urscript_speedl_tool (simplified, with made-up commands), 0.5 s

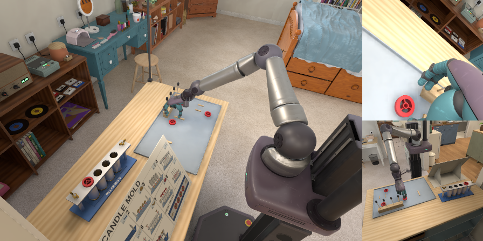R 19 815 883, 0 100 0, -95 0 32, 54, tips 15 12 125, 23 81 125, 6 81 125, -10 40 66, -21 39 60. Base. Camera 891, 5 70 72, 100 -8 0

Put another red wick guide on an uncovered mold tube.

speedl(in_tool([-0.001, 0.004, 0.056, 0.00, 0.00, 0.00]), a=5)
rq_move(111)
set_thumb([0.000, 0.000, 0.000])
set_index([0.000, 0.000, 0.000])
set_middle([0.000, 0.000, 0.000])
set_ring([0.000, 0.000, 0.000])
set_little([0.000, 0.000, 0.000])
set_base([0.000, 0.000, 0.000])
